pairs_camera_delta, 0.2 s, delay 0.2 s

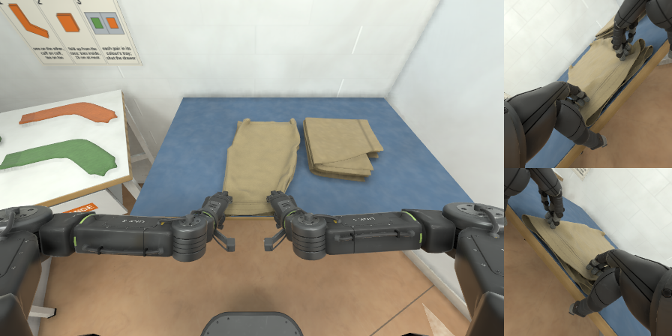R 66 134 583, -6 46 89, -25 -87 43, 66, tips 13 0 105, 18 79 105, 3 79 105, -10 79 102, -22 77 91. L -80 136 582, 6 46 89, -23 87 -44, 66, tips 13 0 104, 18 -78 105, 3 -79 105, -11 -79 103, -23 -79 90. Base. Head 0 49. Camera 539, 0 -66 -75

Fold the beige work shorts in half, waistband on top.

R: position x=+1 y=+6 z=+6 grip=-1 thumb thumb_x=+0 thumb_y=+0 thumb_z=+0 index index_x=+0 index_y=+0 index_z=+0 middle middle_x=+0 middle_y=+0 middle_z=+0 ring ring_x=+0 ring_y=+0 ring_z=+0 little little_x=-1 little_y=+3 little_z=-2 | L: position x=+0 y=+5 z=+6 rotation rx=+0.1 ry=+0.0 rz=+0.1 grip=-1 thumb thumb_x=+0 thumb_y=+0 thumb_z=+0 index index_x=+0 index_y=+0 index_z=+0 middle middle_x=+0 middle_y=+0 middle_z=+0 ring ring_x=+0 ring_y=+0 ring_z=+0 little little_x=+0 little_y=-1 little_z=+0 | base forward=+0 left=+0 turn_left=+0.0
